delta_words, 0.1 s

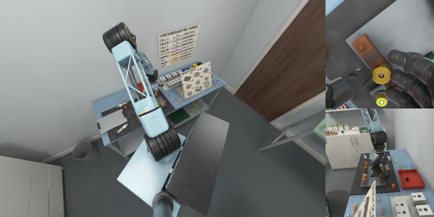R -92 884 803, 1 100 0, -14 0 -99, 24, tips 0 -22 174, 30 20 177, 0 25 178, -30 20 177. Base. Camera 968, 0 82 57, 100 0 0

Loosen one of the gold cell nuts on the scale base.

R left 1 up 1 ccw 15 close 15t500505499i500499500m500493499r500499500 B500500500
